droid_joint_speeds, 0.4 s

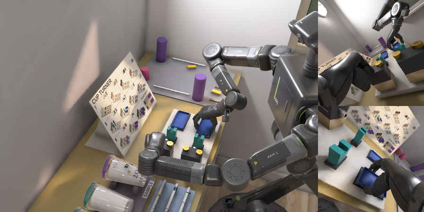R joints 69 40 -104 138 25 -109 121, 319 -158 841, 2 -5 -100, 92 -40 4, 52, tips 15 12 124, 24 80 125, 6 80 125, -10 43 56, -22 42 51. L joints 68 18 -64 43 133 -83 -90, 536 36 917, -16 -52 -84, 18 82 -55, 0, tips 21 -44 80, 17 -51 125, 6 -43 75, -10 -40 67, -22 -39 60. Torso joints 298. Base. Camera 669 1136 2029, -8 -77 -63, -100 6 6

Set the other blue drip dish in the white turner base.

[-0.02, -0.02, 0.02, 0.00, 0.02, -0.01, 0.01, 0.61, 0.000, 0.000, 0.000, 0.000, 0.000, 0.000, 0.000, 0.000, 0.000, 0.000, 0.000, 0.000, 0.000, 0.000, 0.000, 0.00, 0.00, 0.00, 0.00, 0.00, 0.00, 0.00, 1.00, 0.000, 0.000, 0.000, 0.002, -0.002, 0.002, 0.000, 0.000, 0.000, 0.000, 0.000, 0.000, 0.000, 0.000, 0.000, 0.000, 0.000, 0.000, 0.000]
